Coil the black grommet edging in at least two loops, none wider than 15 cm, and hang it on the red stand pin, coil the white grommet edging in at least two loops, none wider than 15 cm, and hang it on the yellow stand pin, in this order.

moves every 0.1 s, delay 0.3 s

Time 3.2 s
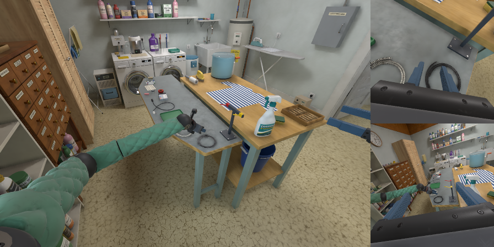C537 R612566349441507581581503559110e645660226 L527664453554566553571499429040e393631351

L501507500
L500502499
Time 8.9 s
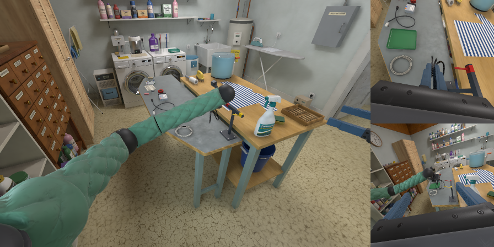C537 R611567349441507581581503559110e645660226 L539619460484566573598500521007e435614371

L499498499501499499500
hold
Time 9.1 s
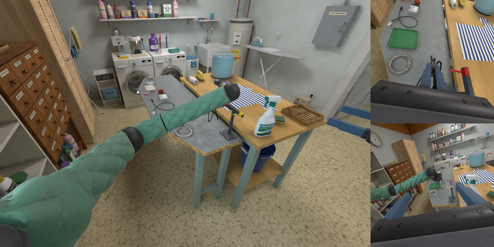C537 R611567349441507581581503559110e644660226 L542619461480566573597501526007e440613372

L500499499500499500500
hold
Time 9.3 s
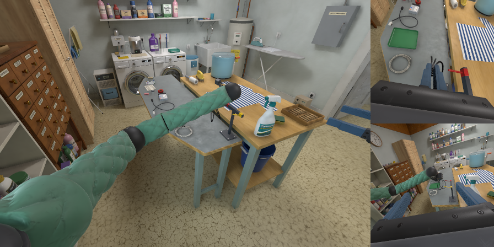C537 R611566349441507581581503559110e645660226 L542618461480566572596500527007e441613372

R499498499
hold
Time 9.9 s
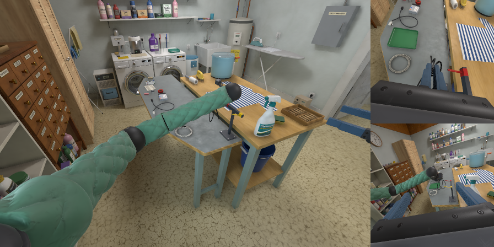C537 R611566349441507581581503559110e645660226 L543619461479566573596500527007e441613372

L524499511
L527500511
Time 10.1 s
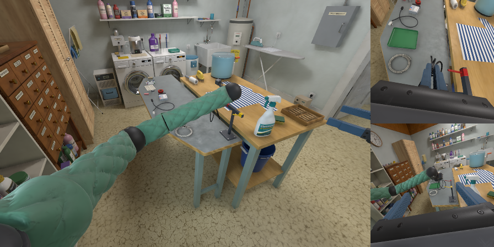C537 R611566349441507581581503559110e645660226 L543619462479566573596500527007e442613372

L525501511
L521502509
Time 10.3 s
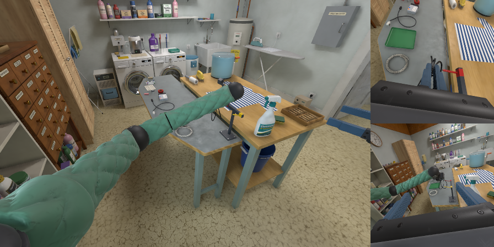C537 R611566349441507581581503559110e645660226 L549619464479566572596500527007e450611373

L516504507
L509506504
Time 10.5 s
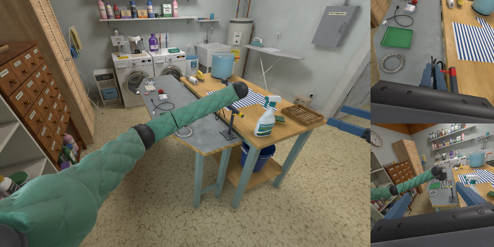C537 R611567349441507581581503559110e644660226 L553619466479566572596500527007e453610373

L504506502
L501504500
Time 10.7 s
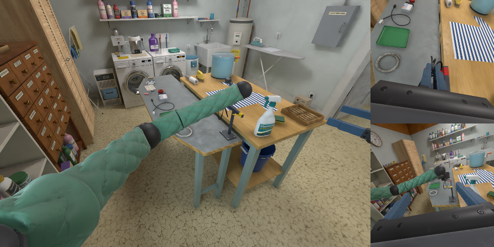C537 R611566349441507581581503559110e644660226 L558620468479566572596500527007e458609373

L500502499499500500512
hold
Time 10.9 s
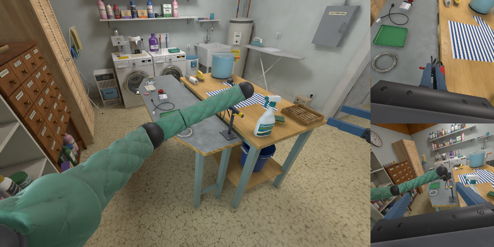C537 R611566349441507581581503559110e644660226 L560621470479566572596500527007e461608372

hold
hold
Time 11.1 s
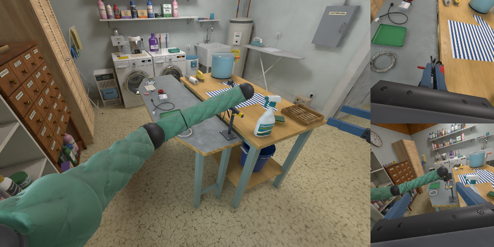C537 R611566349441507581581503559110e644660226 L561623470479566573596500527007e461609372

hold
hold
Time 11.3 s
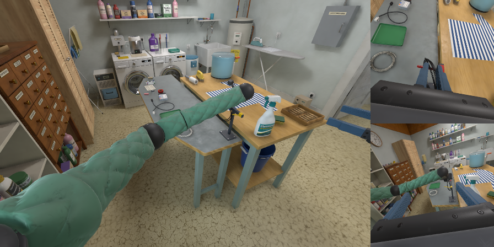C537 R611566349441507581581503559110e644660226 L561623470479566572596501527019e462609372

hold
hold
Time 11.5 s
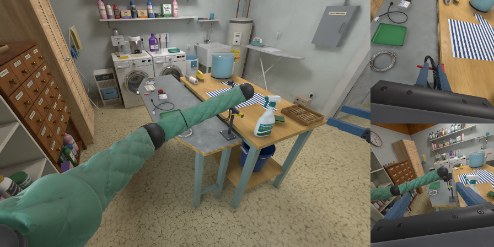C537 R611566349441507581581503559110e644660226 L561623470479566572596501527019e462609372

hold
L497498499
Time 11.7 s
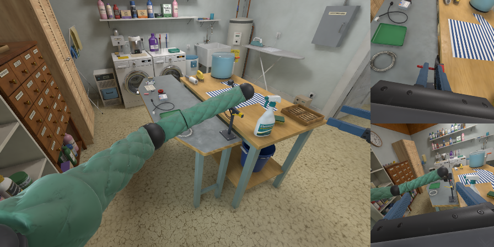C537 R611566349441507581581503559110e644660226 L561623470479566572596501527019e462609372

hold
hold
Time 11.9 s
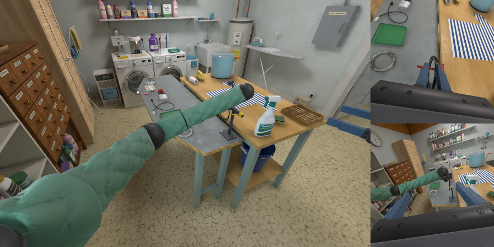C537 R611566349441507581581503559110e644660226 L561623470479566572596501527019e462609372

hold
hold
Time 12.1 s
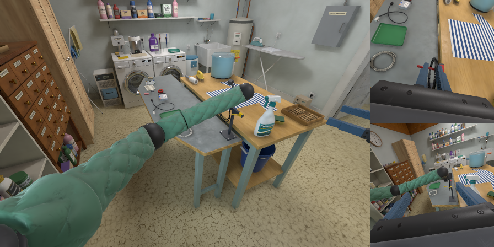C537 R611566349441507581581503559110e644660226 L561623470479566572596501527019e461609372

L497490499500500500521
L492482497500499499500
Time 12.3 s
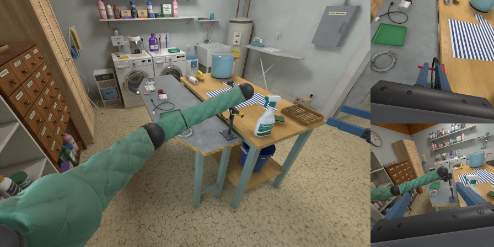C537 R611566349441507581581503559110e644660226 L561623470479566572596501527019e461609372

L478476495500495499500
L463477493500490500500
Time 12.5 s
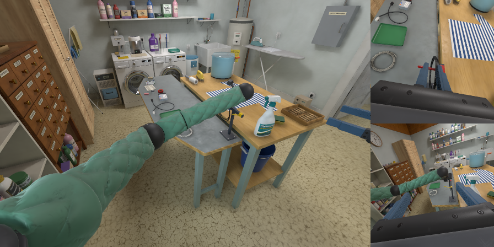C537 R611566349441507581581503559110e644660226 L561623470479566572596501527019e461609372

L451487494500488500500
L446501496500487500500
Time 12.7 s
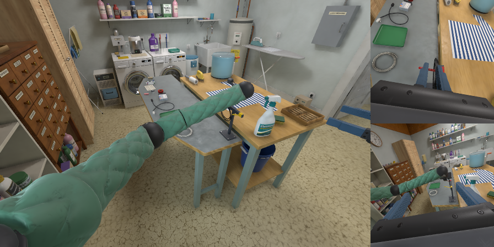C537 R611566349441507581581503559110e644660226 L560620469479566572596500528025e460608372

L444514501500486500500
L447521505500486500500
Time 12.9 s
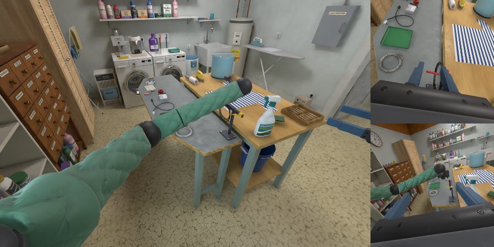C537 R611566349441507581581503559110e644660226 L553615468475566570594500534040e456607373

L450528507500486500500
L455530509500487500500
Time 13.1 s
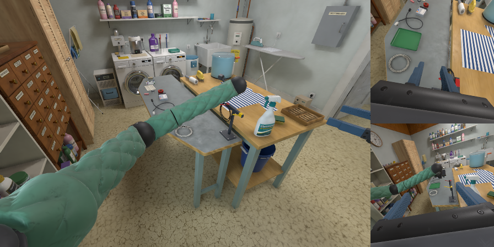C537 R611566349441507581581503559110e645660226 L542615468469566568591500542040e450609374

L457535511500487500500
L460538512500487500500
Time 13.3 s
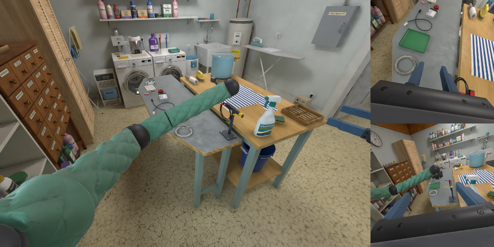C537 R611566349441507581581503559110e645660226 L532620469462566565586500551040e444611373

L465542512500487500500
L469543513500487500500
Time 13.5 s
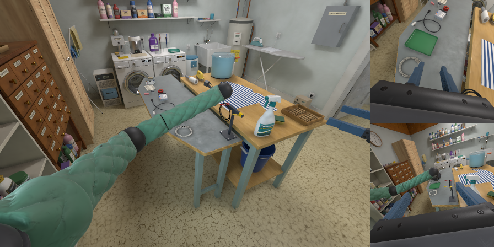C537 R611566349441507581581503559110e645660226 L520628471455566560580500560040e439615371

L473547512500486499500
L477548511500487499500
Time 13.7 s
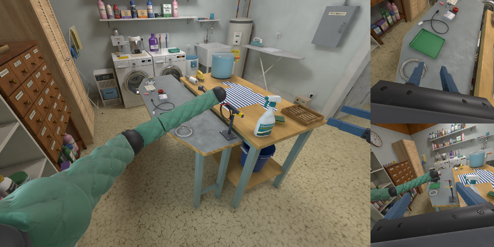C537 R611566349441507581581503559110e645660226 L513636474450567555574500567040e438618369

L483547509500488500500
L488544507500489500500
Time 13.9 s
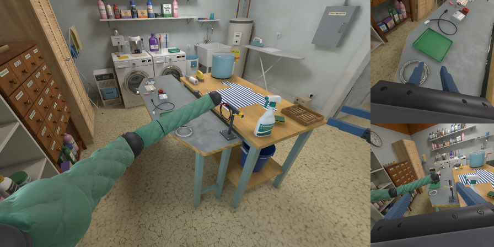C537 R611566349441507581581503559110e645660226 L507646477445567550567500574040e440621368

L493540504500491500500
L496531502500493500500
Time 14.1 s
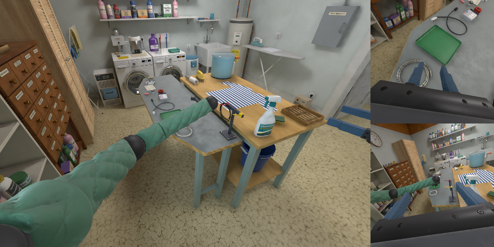C537 R611566349441507581581503559110e645660226 L503654479442567546561499579040e442622367

L499520500500496499500
L499511500
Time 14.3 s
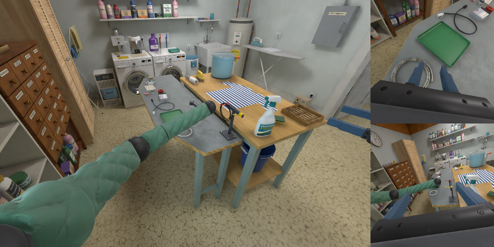C537 R611566349441507581581503559110e645660226 L501664481438567540554500584040e446623366

L499504499
hold
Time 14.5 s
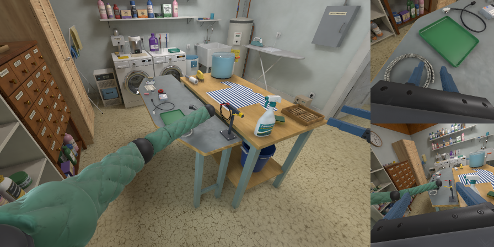C537 R611566349441507581581503559110e645660226 L500672481435567536549500587040e452624365

hold
hold
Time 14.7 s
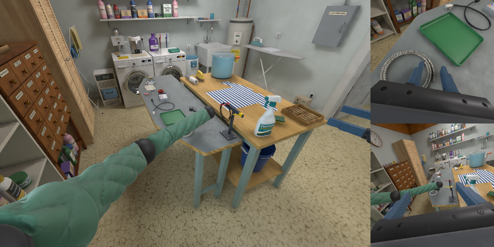C537 R611566349441507581581503559110e645660226 L500674481435567536548500588040e452625365

hold
hold
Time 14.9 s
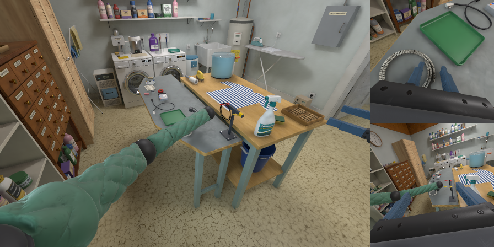C537 R611566349441507581581503559110e645660226 L500674481436567536549500587040e452625365

L500499499
hold
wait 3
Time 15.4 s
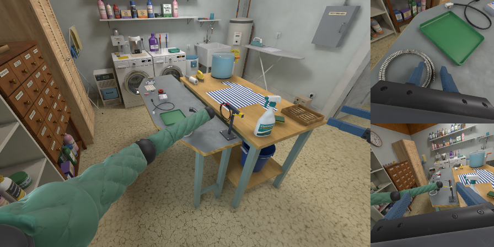C537 R611566349441507581581503559110e645660226 L500675481436568536549500587040e453625365

L498500500
L498503500500500501500
L499504499
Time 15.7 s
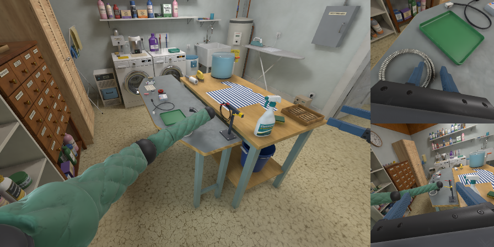C537 R611566349441507581581503559110e645660226 L500675481436567536549500587040e453625365

L499504498
L499504499
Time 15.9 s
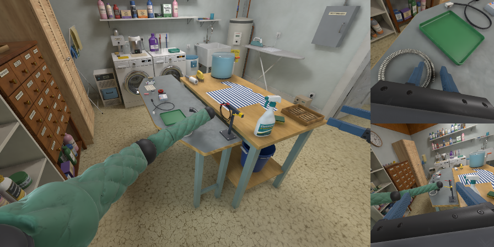C537 R611566349441507581581503559110e645660226 L500675482435567536548500587040e453625365

L499505499
L498498498
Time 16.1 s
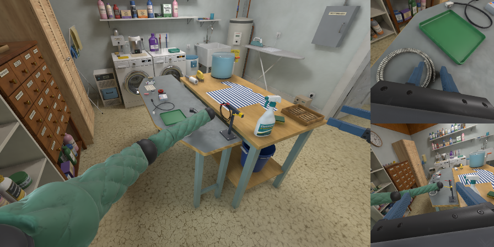C537 R611566349441507581581503559110e645660226 L500677482435567536549500587040e454625365

L498498499
hold
